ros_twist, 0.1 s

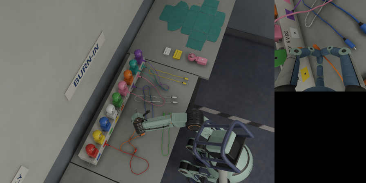R 595 20 57, 35 -54 -76, -42 64 -64, 1, tips 0 -6 130, 8 4 133, -9 4 133. Base. Camera 211 709 1868, 22 -42 -88, -92 -40 -4

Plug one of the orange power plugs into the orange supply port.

twist: {linear: {x: 0.023, y: -0.012, z: 0.029}, angular: {x: -0.24, y: 0.04, z: 0.59}}
gripper: {position: 0.000}
thumb: {thumb_x: 0.000, thumb_y: 0.000, thumb_z: 0.000}
index: {index_x: 0.000, index_y: 0.000, index_z: 0.000}
middle: {middle_x: 0.000, middle_y: 0.000, middle_z: 0.000}
cmd_vel: {linear: {x: 0.000, y: 0.000}, angular: {z: 0.00}}
